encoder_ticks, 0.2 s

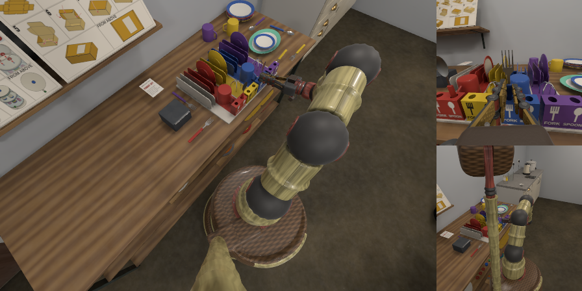R joints 60 29 48 73 85 82 -149, 561 -363 115, 85 51 -16, 51 -86 -1, 13. Torso joints 126. Base. Camera 29 159 834, 36 -17 -92, -44 -90 0
2726,2382,2593,2874,3013,2983,351,13,126,0,0,2048

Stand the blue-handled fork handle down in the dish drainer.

2725,2386,2595,2872,3014,2979,346,0,126,0,0,2048
